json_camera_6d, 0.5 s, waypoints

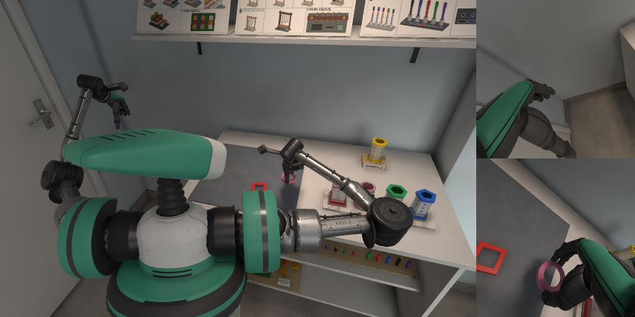R 199 68 1047, 5 81 59, 31 -57 76, 52, tips 14 12 124, 24 80 125, 6 80 125, -10 42 57, -22 41 51. L -482 -164 1108, 5 81 59, 0 59 -81, 96, tips 15 12 123, 21 -106 124, 4 -106 125, -13 -107 122, -28 -104 102. Base. Camera 784, -5 -81 -59
{"right": {"position": [0.199, 0.068, 1.047], "rotation": [-0.949, -0.144, 0.279, 0.310, -0.573, 0.759], "gripper": 0.052, "thumb": [0.014, 0.012, 0.124], "index": [0.024, 0.080, 0.125], "middle": [0.006, 0.080, 0.125], "ring": [-0.010, 0.042, 0.057], "little": [-0.022, 0.041, 0.051]}, "left": {"position": [-0.482, -0.164, 1.108], "rotation": [0.999, -0.043, -0.026, 0.004, 0.588, -0.809], "gripper": 0.096, "thumb": [0.015, 0.012, 0.123], "index": [0.021, -0.106, 0.124], "middle": [0.004, -0.106, 0.125], "ring": [-0.013, -0.107, 0.122], "little": [-0.028, -0.104, 0.102]}, "base": [0.000, 0.000, 0.000]}

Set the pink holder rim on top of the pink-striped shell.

{"right": {"position": [0.262, 0.055, 1.013], "rotation": [-0.949, -0.145, 0.279, 0.310, -0.571, 0.760], "gripper": 0.038, "thumb": [0.015, 0.030, 0.122], "index": [0.023, 0.070, 0.124], "middle": [0.006, 0.071, 0.123], "ring": [-0.010, 0.042, 0.057], "little": [-0.021, 0.041, 0.051]}, "left": {"position": [-0.482, -0.164, 1.108], "rotation": [0.999, -0.043, -0.026, 0.004, 0.588, -0.809], "gripper": 0.096, "thumb": [0.015, 0.012, 0.123], "index": [0.021, -0.106, 0.124], "middle": [0.004, -0.106, 0.125], "ring": [-0.013, -0.107, 0.122], "little": [-0.028, -0.104, 0.102]}, "base": [0.000, 0.000, 0.000]}
